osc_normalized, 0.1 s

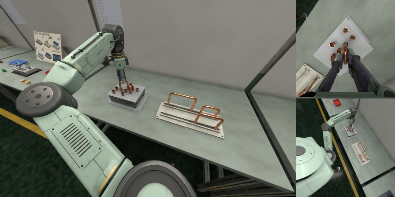R 721 249 147, 0 1 -100, 84 55 0, 12. Base. Camera 237 13 491, 71 12 -70, 16 -99 0

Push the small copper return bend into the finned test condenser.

[-0.001, 0.001, -0.009, 0.000, 0.000, 0.000, 1.00, 0.000, 0.000, 0.000]
